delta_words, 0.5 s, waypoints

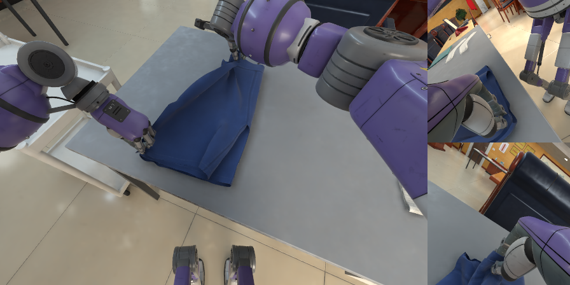R 80 364 564, 8 98 16, 44 -18 88, 0, tips 13 38 124, 22 49 125, 3 48 126, -12 47 122. L -187 383 207, -2 100 0, -94 -2 35, 0, tips 17 -42 123, 22 -53 127, 4 -49 125, -12 -47 121. Base. Head 0 60. Camera 1190, 0 87 50, 100 0 0

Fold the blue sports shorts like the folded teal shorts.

R left 1 down 6 cw 4 open 1t508544473i495473485m502485491r500501500 L left 7 down 20 away 2 tipaway 1 tipleft 3t505460475i495531484m501512493r500500501 E500499
